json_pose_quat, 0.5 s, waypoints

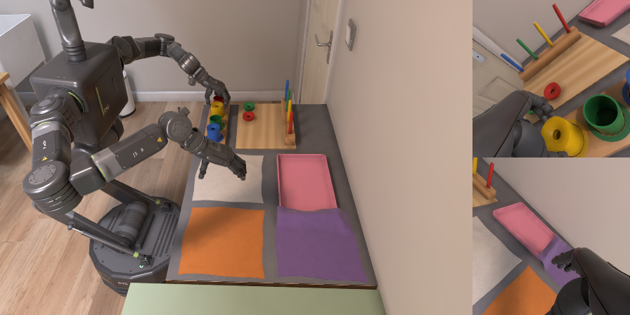R 531 -262 212, 0 0 -100, 97 26 0, 96, tips 15 -12 123, 21 106 124, 4 106 125, -13 107 122, -28 104 102. L 407 293 83, 0 2 -100, -99 -14 0, 47, tips 15 -10 124, 23 -73 125, 6 -72 125, -10 -43 56, -22 -42 51. Base. Camera 696 -934 891, -13 73 -67, 99 14 -4
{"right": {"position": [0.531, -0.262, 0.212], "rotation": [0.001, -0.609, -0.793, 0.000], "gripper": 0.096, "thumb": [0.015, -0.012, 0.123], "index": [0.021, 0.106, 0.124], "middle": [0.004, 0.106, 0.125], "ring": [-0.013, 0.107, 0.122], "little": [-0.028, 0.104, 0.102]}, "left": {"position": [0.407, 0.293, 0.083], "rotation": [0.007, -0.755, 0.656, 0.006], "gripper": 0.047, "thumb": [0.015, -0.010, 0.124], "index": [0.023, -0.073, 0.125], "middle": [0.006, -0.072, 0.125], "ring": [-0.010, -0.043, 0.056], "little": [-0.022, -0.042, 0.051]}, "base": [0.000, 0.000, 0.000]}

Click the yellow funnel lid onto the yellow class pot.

{"left": {"position": [0.408, 0.293, 0.080], "gripper": 0.034, "thumb": [0.015, -0.014, 0.124], "index": [0.023, -0.071, 0.125], "middle": [0.006, -0.070, 0.124], "ring": [-0.011, -0.042, 0.056]}}
